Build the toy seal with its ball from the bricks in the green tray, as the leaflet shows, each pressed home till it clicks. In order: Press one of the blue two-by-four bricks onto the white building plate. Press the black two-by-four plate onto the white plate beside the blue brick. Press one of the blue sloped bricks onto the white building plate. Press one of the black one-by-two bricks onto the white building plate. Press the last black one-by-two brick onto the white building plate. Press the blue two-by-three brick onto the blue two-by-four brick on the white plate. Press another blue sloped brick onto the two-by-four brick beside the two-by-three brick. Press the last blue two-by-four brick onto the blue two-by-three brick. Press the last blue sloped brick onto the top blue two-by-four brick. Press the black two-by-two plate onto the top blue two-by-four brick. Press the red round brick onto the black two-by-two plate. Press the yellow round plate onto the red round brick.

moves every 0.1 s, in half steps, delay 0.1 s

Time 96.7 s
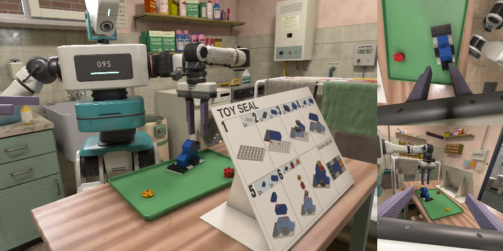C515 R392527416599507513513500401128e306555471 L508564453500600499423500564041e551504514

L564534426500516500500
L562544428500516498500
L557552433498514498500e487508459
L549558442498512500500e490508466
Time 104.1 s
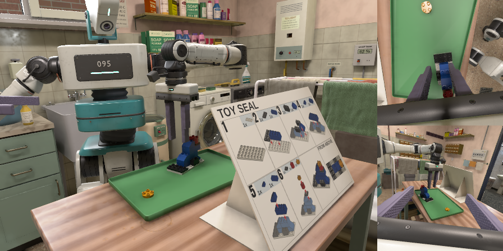C515 R392527416599507513513500401128e306555472 L489564437500600501419499558042e543501493

L451530412
L450534414498498500500
L452538416
L455544421
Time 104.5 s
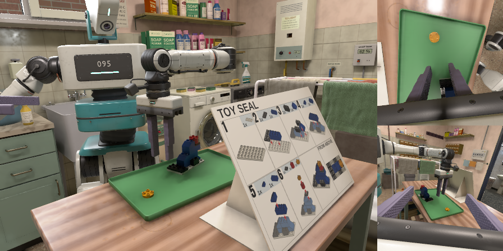C515 R392527416599507513513500401128e306555472 L477570418500600501418499557042e530503475

L460550428496498501500
L473548448
L487540471
L496524487498500500500
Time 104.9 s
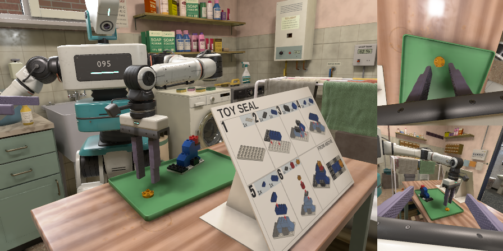C515 R392527416599507513513500401128e306555472 L470581405500600500417499556042e516509464

hold
hold
hold
L500500500
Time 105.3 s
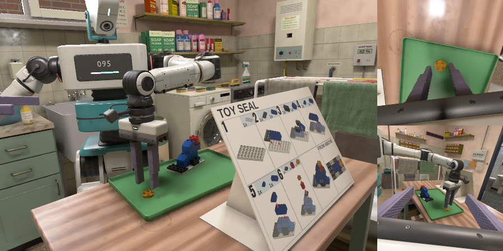C515 R392527416599507513513500401128e306555472 L469582404500600500417500556042e515510464

L500504500
L500522500
L502542502
L500538502
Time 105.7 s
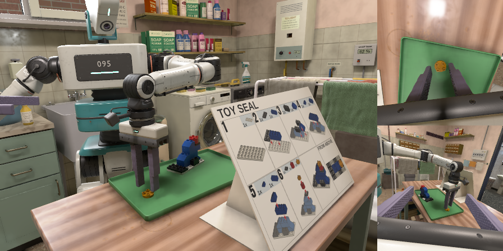C515 R392527416599507513513500401128e306555472 L470587404500600500417500556042e515512464

L500522500
L500508500
hold
hold
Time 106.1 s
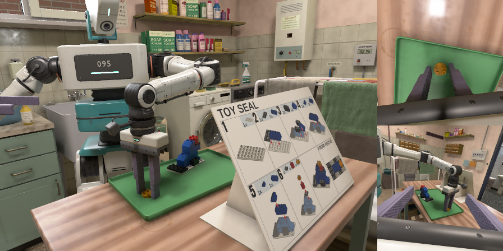C515 R392527416599507513513500401128e306555472 L470590404500600500417500556042e515514464

L500500500500500500460
L500500500500500500460
L500500500500500500460
hold
L500500500500500500467
hold
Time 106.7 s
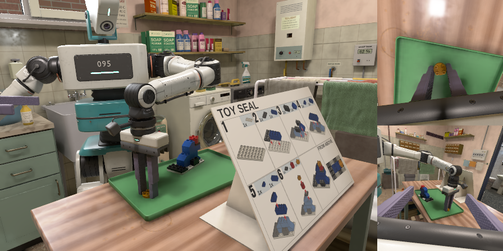C515 R392527416599507513513500401128e306555472 L470590404500600500417500556030e515514464

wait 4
L500486500
L502468502
L508444514
L517426529
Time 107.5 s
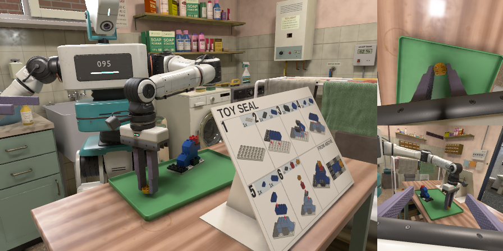C515 R392527415599507513513500401128e306555472 L470583406500600499417500556030e517510465

L529428554
L542440572502502500500
L548452584
L551462588502502500500
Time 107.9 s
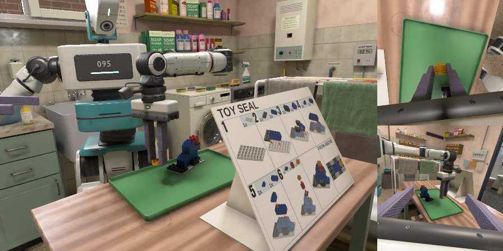C515 R392527416599507513513500401128e306555472 L477570418500600499418500557030e527505472

L551472590502504500500e562482576
L553478593
L552482595504502499500
L553488593502502498500
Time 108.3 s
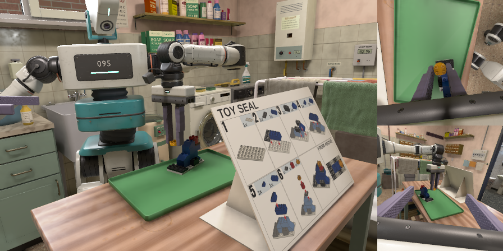C515 R392527416599507513513500401128e306555472 L490563440500600499419500558030e544502494

L553494591502504500500
L550502586
L537510567
L525514545
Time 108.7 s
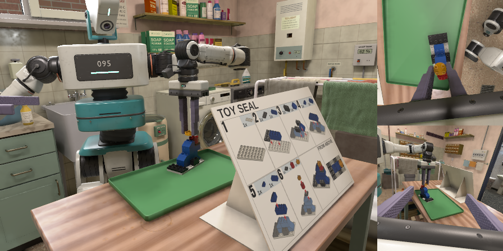C515 R392527416599507513513500401128e306555472 L500563458499600499420500560030e551503515

L513510521502502498500
hold
L500502500
hold
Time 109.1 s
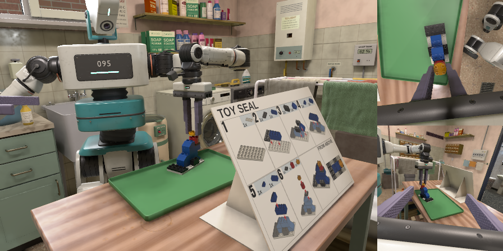C515 R392527416599507513513500401128e306555472 L502565461500600500420500561030e552504517

L500500500
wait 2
L500502498
L500504498
L500506500
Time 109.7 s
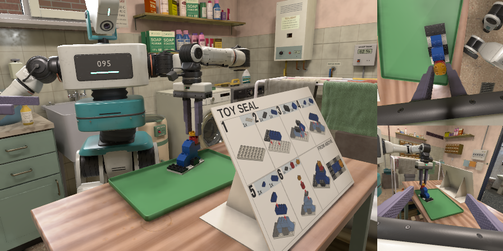C515 R392527416599507513513500401128e306555472 L502565461500600500420500560030e552504517

L500508500
L500510500
L500510500
L499512504502500500500
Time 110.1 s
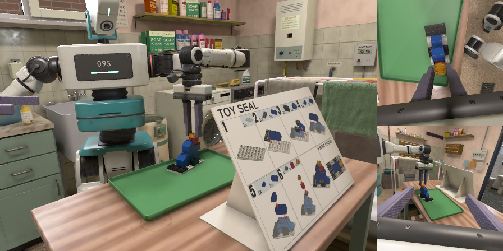C515 R392527416599507513513500401128e306555472 L502567461500600500420500561030e552504517

L501518504
L501522506
L501520506
L501520506504500501500
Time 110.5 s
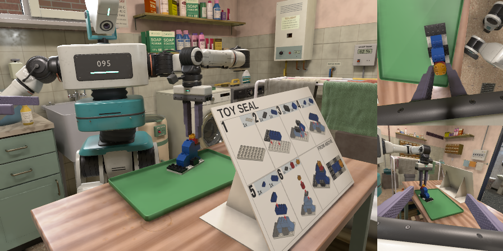C515 R392527416599507513513499401128e306555472 L502567461500600500420500561030e552505518

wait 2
L499510504502500500500
L500500502500500500512
L500498500
hold
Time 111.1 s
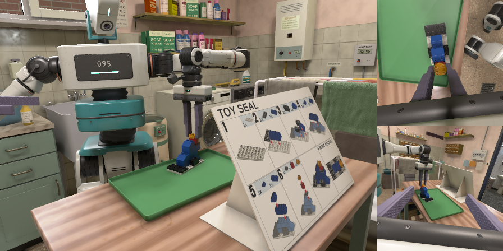C515 R392527416599507513513500401128e306555472 L502567461500600499420500560030e552505518

hold
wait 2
L500498500
L500482500
L500462500500500500540
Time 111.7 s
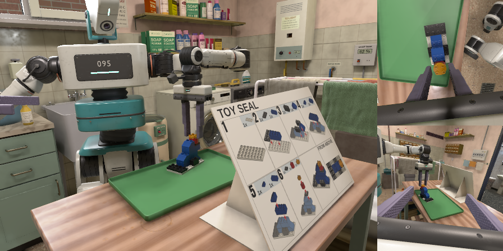C515 R392527416599507513513500401128e306555472 L502567461500600500420500561042e552505518

L497444508500500500540
L492434521500500500540
L484444544502500500540
L477460559502500500540
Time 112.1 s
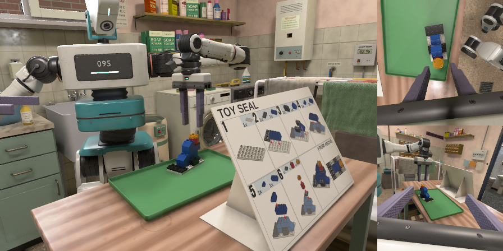C515 R392527416599507513513500401128e306555472 L501554464500600499420500560072e552501519

L478480553500500500540
L485494540500500500540
L492500521502500500540
L497500506502500500523
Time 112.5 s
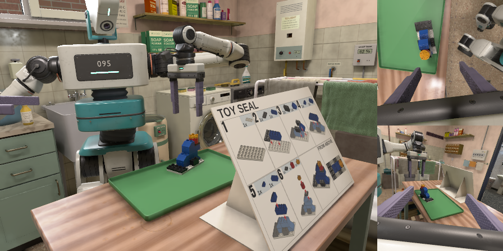C515 R392527416599507513513500401128e306555472 L497550475500600499421501561116e552501523

L500500500
hold
hold
hold
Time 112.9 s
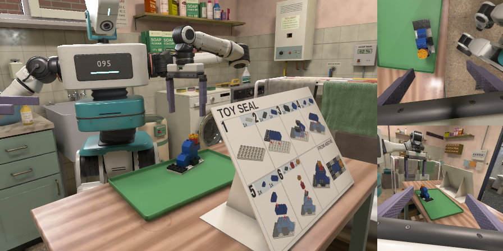C515 R392527416599507513513500401128e306555472 L497550475500600500421500561128e552501523

hold
hold
hold
hold
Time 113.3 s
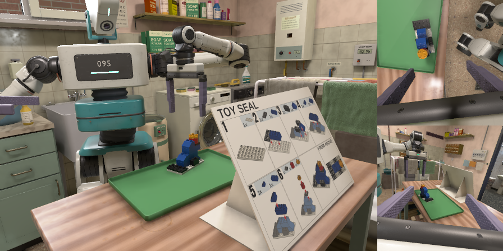C515 R392527416599507513513500401128e306555472 L497550475500600500420500561128e552501523

hold
hold
hold
hold
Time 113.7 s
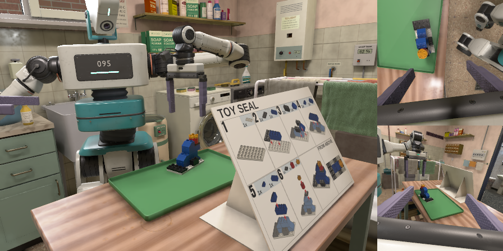C515 R392527416599507513513500401128e306555472 L497550475500600500420500561128e552501523

done
